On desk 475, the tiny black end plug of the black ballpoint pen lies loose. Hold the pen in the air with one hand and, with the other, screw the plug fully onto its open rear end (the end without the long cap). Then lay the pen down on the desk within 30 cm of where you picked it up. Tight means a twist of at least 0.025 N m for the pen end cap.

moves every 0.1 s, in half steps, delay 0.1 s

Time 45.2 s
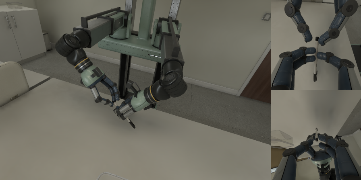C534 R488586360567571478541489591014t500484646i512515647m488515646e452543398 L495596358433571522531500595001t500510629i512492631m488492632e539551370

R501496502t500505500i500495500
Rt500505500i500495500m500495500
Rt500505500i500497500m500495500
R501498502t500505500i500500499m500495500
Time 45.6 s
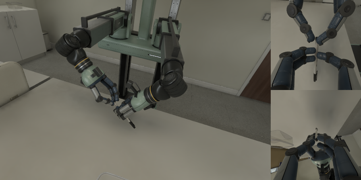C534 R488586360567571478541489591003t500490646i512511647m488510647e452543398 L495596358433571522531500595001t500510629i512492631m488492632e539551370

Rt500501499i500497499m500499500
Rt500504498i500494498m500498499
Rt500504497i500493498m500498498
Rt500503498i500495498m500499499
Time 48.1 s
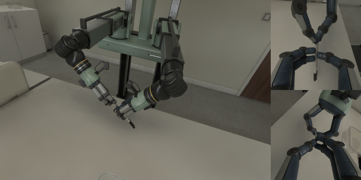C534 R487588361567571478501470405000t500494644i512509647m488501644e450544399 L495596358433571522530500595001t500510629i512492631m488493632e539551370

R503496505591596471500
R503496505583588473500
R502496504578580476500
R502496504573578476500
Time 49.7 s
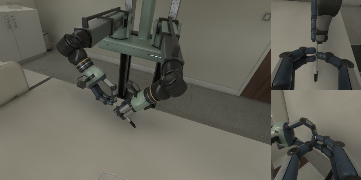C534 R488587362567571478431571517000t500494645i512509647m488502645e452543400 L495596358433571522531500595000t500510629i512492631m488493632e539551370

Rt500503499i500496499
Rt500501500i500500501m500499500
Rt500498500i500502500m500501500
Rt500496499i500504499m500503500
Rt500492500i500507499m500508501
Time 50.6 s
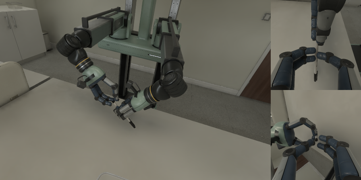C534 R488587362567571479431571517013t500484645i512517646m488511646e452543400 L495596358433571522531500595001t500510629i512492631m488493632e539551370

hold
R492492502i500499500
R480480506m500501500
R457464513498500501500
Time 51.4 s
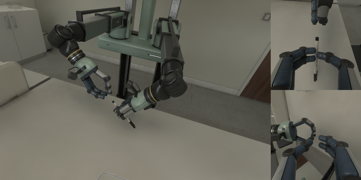C534 R479580365567571478431570516014t500484645i512515647m488515646e444537403 L495596358433571522531500595001t500510630i512492631m488493632e539551370

R398452534 L498526501484506470500
R418464529502502499500 L496534502480508461500
R441476521 L495538503479510455500m500512492
R465486511 L495540503478512453500
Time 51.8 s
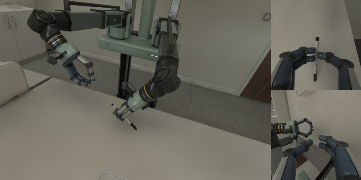C534 R462572370567571478431570516014t500484645i512515647m488515646e430530407 L495600358444581518533502594001t500510630i512493631m488493632e533549372

L495542503477516451500
L496542502477518451500
L496542502477520451500
L496542500480520452500
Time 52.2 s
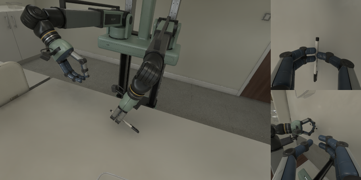C534 R458570372567571478431571517014t500484645i512515647m488515646e426529408 L495608358469594511542504591000t500510630i512493631m488493631e521549376

L495544503480520452500
R500498500 L495542503484518461500
L496540502
L498536501495506487500
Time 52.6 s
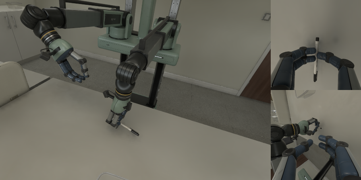C534 R458570372567571478431571517014t500484645i512515647m488515646e426529408 L495616358495600502552501585000t500510630i512493631m488493631e507552381

L500532500
L500526500
L500518500
L501512502
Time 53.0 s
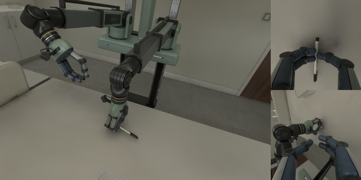C534 R458570372567571478431571517014t500484645i512515647m488515646e426529408 L495621358501600500554500584000t500510630i512493631m488493631e504557381

L501508502
hold
hold
hold
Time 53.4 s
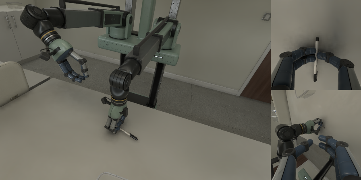C534 R458570372567571478431571517014t500484645i512515647m488515646e426529408 L495623358501600500554500584000t500510630i512493631m488493631e504559381

L500498500
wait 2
Lt500493495i500506497m500506496
Lt500501500i500501500m500501500
Lt500502500i500498500m500498500
Lt500504500i500495500m500495500
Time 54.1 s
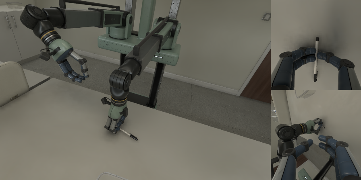C534 R458570372567571478431571517014t500484645i512515647m488515646e426529408 L495623358501600500554500584001t500512630i512493631m488493631e504559381

Lt500510500i500488500m500487500
Lt500511500i500488499m500488499
Lt500506500i500492500
Lm500497500
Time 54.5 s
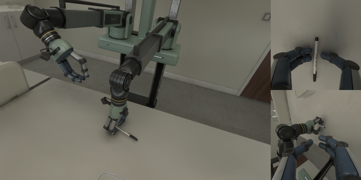C534 R458570372567571478431571517014t500484645i512515647m488515646e426529408 L495623358501600500554500584022t500521630i512482631m488482631e504559381

Li500499500m500499500
hold
L500490500
L500476500
L504454500500502500500
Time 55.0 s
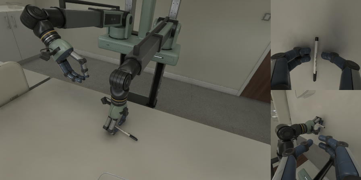C534 R458570372567571478431571517014t500484645i512515647m488515646e426529408 L495623358501600500554500584024t500521630i512480631m488480631e504559381

L508428498
L514410497
L521398493
L528402492
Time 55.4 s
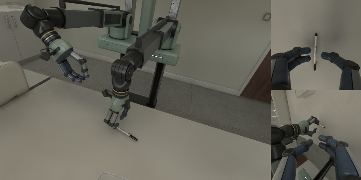C534 R458570372567571478431571517014t500484645i512515647m488515646e426529408 L496612358500600500555500583024t500521630i512480631m488480631e505551381

L531412491
L528430492500498500500
L521452493
L514470497
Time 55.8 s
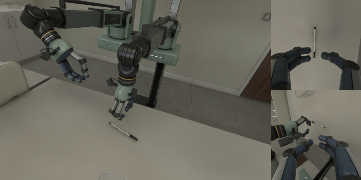C534 R458570372567571478431571517014t500484645i512515647m488515646e426529408 L501598356500600500555500584024t500521630i512480631m488480631e509538380

hold
hold
hold
L500498500
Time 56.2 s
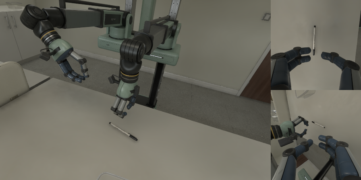C534 R458570372567571478431571517014t500484645i512515647m488515646e426529408 L502596356500600500554500584024t500521630i512480631m488480631e510535380

hold
hold
hold
hold
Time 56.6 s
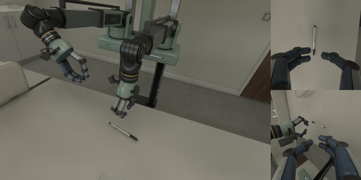C534 R458570372567571478431571517014t500484645i512515647m488515646e426529408 L502596356500600500554500584024t500521630i512480631m488480631e510535380

hold
hold
hold
hold
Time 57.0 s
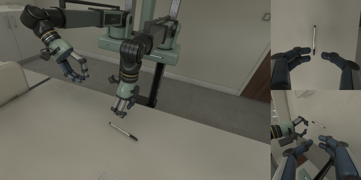C534 R458570372567571478431571517014t500484645i512515647m488515646e426529408 L502596356500600500554500584024t500521630i512480631m488480631e510535380

done
